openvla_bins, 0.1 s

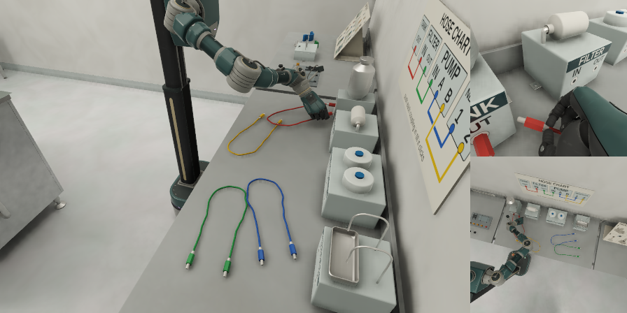R 393 -172 1233, 51 56 65, 26 62 -74, 0, tips 17 37 106, 19 54 108, 6 45 63, -10 43 56, -22 41 51. Base. Camera 687, -2 -77 -64

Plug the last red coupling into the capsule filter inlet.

123 118 120 128 131 128 0 128 128 128 128 128 128 128 128 128 128 128 128 128 128 128 128 128 128
